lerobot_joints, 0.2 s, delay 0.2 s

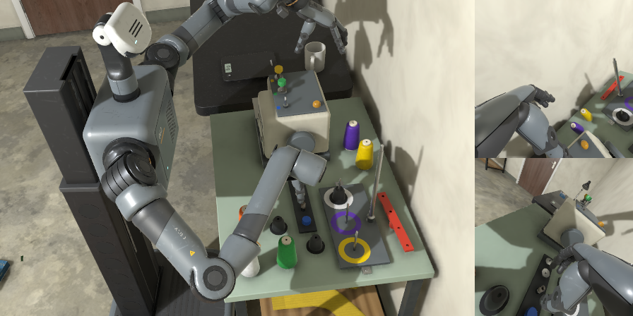R joints 40 46 -41 119 82 -74 -28, 474 -28 95, 1 0 -100, -4 100 0, 51, tips 17 13 123, 27 80 125, 6 81 124, -16 80 121. L joints 69 76 -29 121 80 -98 57, 538 209 405, 0 0 -100, -100 0 0, 96, tips 17 13 122, 29 -106 123, 6 -107 125, -18 -107 121. Torso joints 565. Camera 430 -995 1184, -9 71 -70, 100 4 -8
{"right_j1.pos": 40.0, "right_j2.pos": 46.3, "right_j3.pos": -40.8, "right_j4.pos": 118.7, "right_j5.pos": 81.9, "right_j6.pos": -73.9, "right_j7.pos": -28.4, "right_grip.pos": 54, "right_thumb_x.pos": 17.0, "right_thumb_y.pos": 12.8, "right_thumb_z.pos": 123.1, "right_index_x.pos": 26.6, "right_index_y.pos": 80.3, "right_index_z.pos": 124.8, "right_middle_x.pos": 5.6, "right_middle_y.pos": 81.0, "right_middle_z.pos": 124.4, "right_ring_x.pos": -15.5, "right_ring_y.pos": 80.1, "right_ring_z.pos": 121.3, "left_j1.pos": 69.1, "left_j2.pos": 76.2, "left_j3.pos": -29.3, "left_j4.pos": 121.1, "left_j5.pos": 79.5, "left_j6.pos": -98.0, "left_j7.pos": 56.6, "left_grip.pos": 100, "left_thumb_x.pos": 16.9, "left_thumb_y.pos": 12.7, "left_thumb_z.pos": 121.9, "left_index_x.pos": 29.1, "left_index_y.pos": -106.0, "left_index_z.pos": 123.5, "left_middle_x.pos": 5.6, "left_middle_y.pos": -106.9, "left_middle_z.pos": 124.6, "left_ring_x.pos": -18.0, "left_ring_y.pos": -107.0, "left_ring_z.pos": 121.0, "t1.pos": 565.0}

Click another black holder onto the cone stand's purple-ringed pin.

{"right_j1.pos": 30.6, "right_j2.pos": 54.5, "right_j3.pos": -37.8, "right_j4.pos": 126.3, "right_j5.pos": 89.2, "right_j6.pos": -75.3, "right_j7.pos": -42.3, "right_grip.pos": 54, "right_thumb_x.pos": 17.1, "right_thumb_y.pos": 12.8, "right_thumb_z.pos": 123.1, "right_index_x.pos": 26.1, "right_index_y.pos": 80.2, "right_index_z.pos": 124.8, "right_middle_x.pos": 5.6, "right_middle_y.pos": 80.8, "right_middle_z.pos": 124.3, "right_ring_x.pos": -15.7, "right_ring_y.pos": 80.3, "right_ring_z.pos": 121.3, "left_j1.pos": 69.1, "left_j2.pos": 76.2, "left_j3.pos": -29.3, "left_j4.pos": 121.1, "left_j5.pos": 79.5, "left_j6.pos": -98.0, "left_j7.pos": 56.5, "left_grip.pos": 100, "left_thumb_x.pos": 16.9, "left_thumb_y.pos": 12.7, "left_thumb_z.pos": 121.9, "left_index_x.pos": 29.1, "left_index_y.pos": -106.0, "left_index_z.pos": 123.5, "left_middle_x.pos": 5.6, "left_middle_y.pos": -106.9, "left_middle_z.pos": 124.6, "left_ring_x.pos": -18.0, "left_ring_y.pos": -107.0, "left_ring_z.pos": 121.0, "t1.pos": 565.0}
